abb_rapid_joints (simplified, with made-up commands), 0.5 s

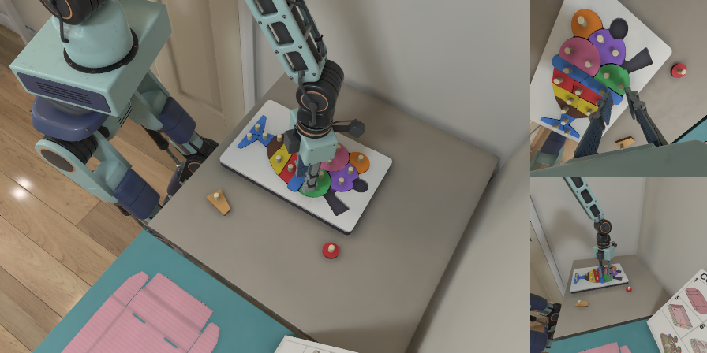R joints 11 42 5 109 -7 30 143, 492 -61 817, -1 -1 -100, 58 -81 0, 30. Torso joints 369. Base. Camera 563 -558 1634, -16 49 -86, 95 31 0
MoveAbsJ [11.1,42.5,4.8,108.6,-7.4,29.5,143.2], v10, fine, tool0;
g_MoveTo 29.7;
Set_torso [368.7];
Set_base [0.0,0.0,0.0];

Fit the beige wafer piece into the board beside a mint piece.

MoveAbsJ [17.9,34.3,0.0,128.7,-4.1,18.8,147.9], v300, fine, tool0;
Set_base [-0.1,0.1,0.0];
